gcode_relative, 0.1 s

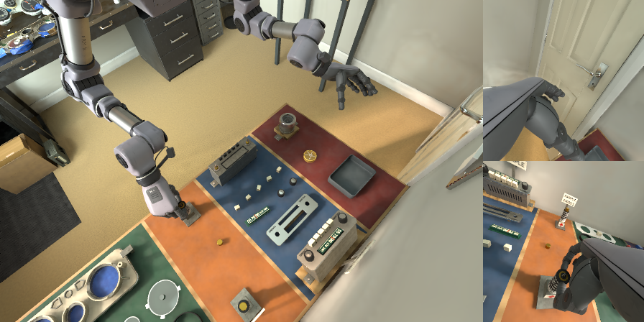R 342 -355 79, 7 16 -98, 93 -38 0, 12, tips 16 26 108, 22 63 110, 5 43 69, -11 41 61, -27 38 55. L 495 254 191, 79 -21 -58, -26 -97 -1, 96, tips 15 12 123, 26 -105 124, 5 -106 125, -16 -106 122, -40 -102 103. Base. Camera 681 -345 778, -41 28 -87, 67 73 -8

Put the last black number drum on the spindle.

T1 G91 G1 X0.0 Y0.0 Z0.0 A0.0 B0.0 C0.0 S9.5
T1 M100 (index) 0.0 1.4 0.2
